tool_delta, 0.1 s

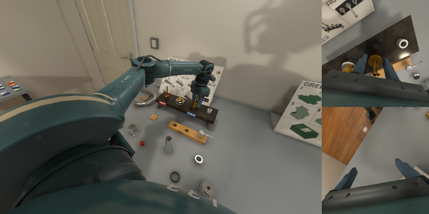R 494 139 -47, 0 100 1, -31 -1 95, 110. L 209 405 523, 0 100 1, 28 1 -96, 46. Base. Head 47 40. Camera 533, 0 64 77, 100 0 0

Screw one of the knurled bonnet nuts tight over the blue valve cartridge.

R500500500 L500500500500500445500 B500500500 E499500
